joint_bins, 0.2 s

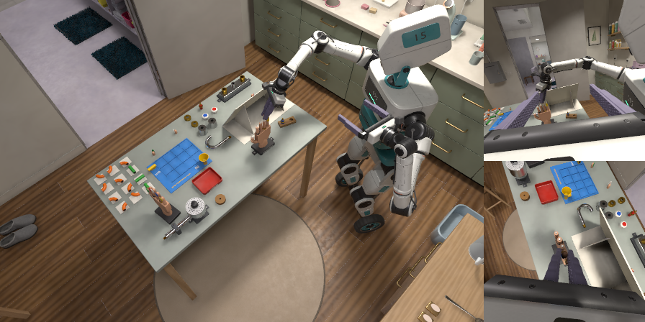R joints 112 19 -101 69 -86 77 46, 644 -104 252, 39 3 -92, 6 -100 0, 17. L joints 41 50 21 135 -65 74 4, 326 146 472, 38 -92 -11, -92 -38 -2, 128. Torso joints 380. Base. Camera 871 992 1526, -4 -56 -83, -98 18 -7

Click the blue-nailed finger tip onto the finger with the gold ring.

126 128 127 128 126 126 130 0 128 128 128 128 128 128 128 255 128 128 128 128
